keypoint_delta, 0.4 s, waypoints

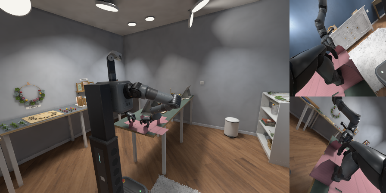R -31 579 1224, -26 94 23, -74 -34 58, 23, tips 17 20 106, 27 76 109, 6 44 75, -13 40 67. L -166 579 1318, 28 94 -21, -74 35 58, 24, tips 17 -20 106, 27 -76 109, 6 -44 75, -13 -40 66. Base. Camera 649, -1 20 98, 100 4 0

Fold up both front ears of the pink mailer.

R505523493447479541452451538t500498501i500501500m500500500r500500499 L496522500549481461545453464t500502501i501500500m500500500r500500499 B500500500
